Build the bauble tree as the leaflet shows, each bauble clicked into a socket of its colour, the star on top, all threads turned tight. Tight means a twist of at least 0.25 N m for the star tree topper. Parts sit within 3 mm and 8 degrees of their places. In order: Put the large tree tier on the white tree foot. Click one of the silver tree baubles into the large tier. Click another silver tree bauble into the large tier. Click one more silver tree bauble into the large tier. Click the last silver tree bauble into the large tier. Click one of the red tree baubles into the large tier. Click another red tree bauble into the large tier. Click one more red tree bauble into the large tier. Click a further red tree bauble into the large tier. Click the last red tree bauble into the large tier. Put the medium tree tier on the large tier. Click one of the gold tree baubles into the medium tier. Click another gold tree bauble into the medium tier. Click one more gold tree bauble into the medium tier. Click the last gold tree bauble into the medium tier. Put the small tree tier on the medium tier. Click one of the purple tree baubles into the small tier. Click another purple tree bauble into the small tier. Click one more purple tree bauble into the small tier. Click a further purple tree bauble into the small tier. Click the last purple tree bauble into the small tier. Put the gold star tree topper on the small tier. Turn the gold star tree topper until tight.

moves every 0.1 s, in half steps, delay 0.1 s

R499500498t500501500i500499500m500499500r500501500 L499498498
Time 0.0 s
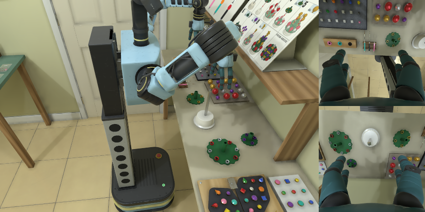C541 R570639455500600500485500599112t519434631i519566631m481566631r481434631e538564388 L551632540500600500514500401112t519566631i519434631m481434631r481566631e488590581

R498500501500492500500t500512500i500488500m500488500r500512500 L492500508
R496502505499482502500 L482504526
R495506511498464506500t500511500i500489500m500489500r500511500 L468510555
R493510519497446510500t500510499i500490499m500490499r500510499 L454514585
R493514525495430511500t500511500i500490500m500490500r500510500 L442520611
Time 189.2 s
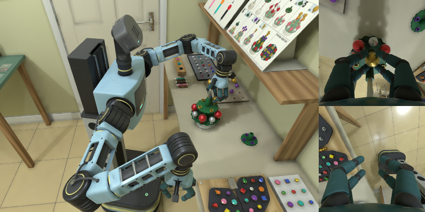C541 R514668333500600500402500518032t519476631i519524631m481523631r481476631e446646321 L570669455493600493548497412015t519516629i519485630m481487629r481515629e539628527

L498482504
L498462508500504500500
L501446532500520498500e490476510
L507446562502544496500i500498501m500497501r500502501
L510468598504572494500t500502501i500496501m500495502r500503501
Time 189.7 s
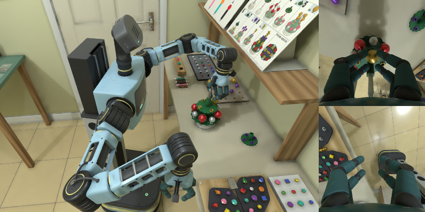C541 R514668333500600500402500518032t519476631i519524631m481523631r481476631e446646321 L570665456493600493545497411016t519517629i519485630m481487629r481515629e539627527

L509498624504596494500t500503502m500494502r500504502
L504526634504612494500i500496501m500495502
L498544632502618496500r500503501
L492558628502622498500
L489566625504622500500m500499500
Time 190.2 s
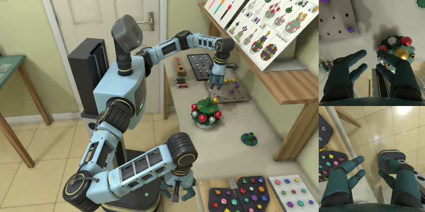C541 R514668333500600500402500518032t519476631i519524631m481523631r481476631e446646321 L572664479495600498484497401023t519520631i519480631m481481631r481519631e533630541

L489570625506622504500t499501500m500499500
L495570626508620506500e445532564
L504568630510616506500e446522554
L516566633512612505500
L530558637514604503500
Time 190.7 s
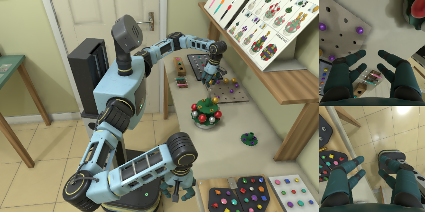C541 R514668333500600500402500518032t519476631i519524631m481523631r481476631e446646321 L571678504495600505416499446025t518521631i519480631m481480631r481520631e522637556

L542550636514594501500
L545538622512576499500
L544528602510558500500
L535518575508538498500
L526510551506524498500
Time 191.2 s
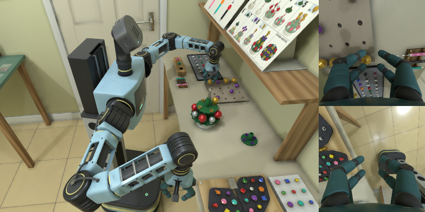C541 R514667333500600500402500518032t519476631i519524631m481523631r481476631e446646321 L578687528499599514400499501025t518521631i519480631m481480631r481520631e514641563

L517504527
L509500512502506498500
hold
hold
L498498500500500500500
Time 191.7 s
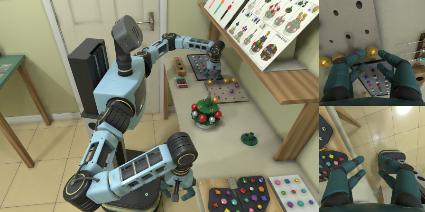C541 R514667333500600500402500518032t519476631i519524631m481523631r481476631e446646321 L582689536502599517401500515025t518521631i519480631m481480631r481520631e514641563

hold
hold
hold
hold
L498498498
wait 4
L498516500t500503500i500497500m500497500r500503500
L498530502
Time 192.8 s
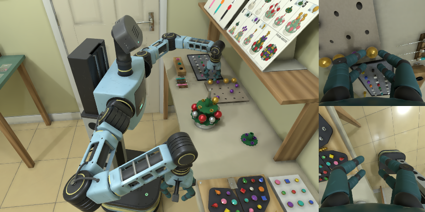C541 R514667333500600500402500518032t519476631i519524631m481523631r481476631e446646321 L582689536502599517401500515025t518521631i519480631m481480631r481520631e514641563

L498540502i500497500
L498538502
L498530502
L498522502500502498500
hold
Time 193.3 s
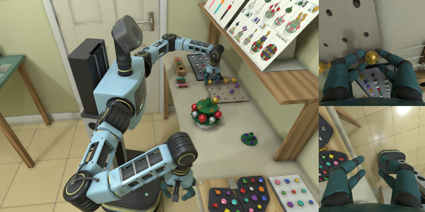C541 R514667333500600500402500518032t519476631i519524631m481523631r481476631e446646321 L582696536502599517401500515031t518524631i519477631m481477631r481523631e514643563

hold
hold
hold
L500500500t500488500i500512500m500512500r500488500
hold
Lt500496500i500504500m500503500r500497500
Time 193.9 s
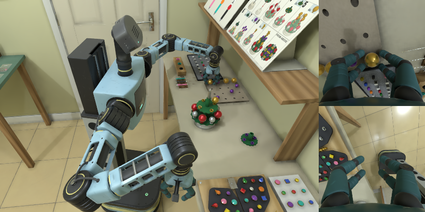C541 R514667333500600500402500518032t519476631i519524631m481523631r481476631e446646321 L582697536503598517401500516028t518522631i519478631m481478631r481522631e513643564

L498500500t500496498i500507497m500507497r500493497
Lt500493496i500513494m500513494r500487494
Lt500488495i500518492m500519492r500482492
L498498500t500490496i500516493m500517493
L498496500i500514494m500515494
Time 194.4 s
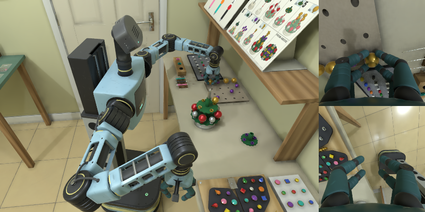C541 R514667333500600500402500518032t519476631i519524631m481523631r481476631e446646321 L582697536503598517401500516010t519513630i519487630m481487630r481514630e513643563

L498484500
L498472500
L498466500
L494464494500502500500
L477458467498516502500
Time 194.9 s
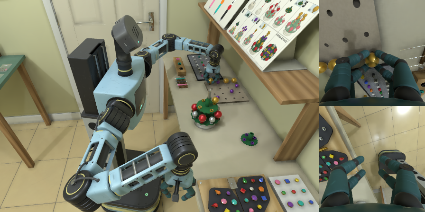C541 R514667333500600500402500518032t519476631i519524631m481523631r481476631e446646321 L582695536503599517401500516010t519513629i519487630m481487630r481514630e513643564

L457446434494532502500
L436440401492550502500
L421438381492560502500e500478498
L412442370492566504500e510476492
L410442366492568506500e523478483
